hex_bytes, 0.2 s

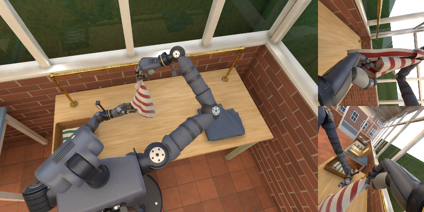R -70 726 578, -42 91 -6, -90 -42 -12, 0, tips 15 38 125, 21 50 126, 4 49 125, -12 47 122, -27 49 109. L -141 982 532, 82 -44 -36, -51 -28 -82, 38, tips 15 -23 124, 21 -74 125, 4 -77 125, -13 -78 122, -28 -79 109. Base. Camera 1273, 3 87 50, 100 -3 0

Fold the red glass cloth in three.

800800800800800800FFF8008008008008008008008008008008008008008008008B28248437A17C07DA895800800800800800800800800800800800800800800800800800800
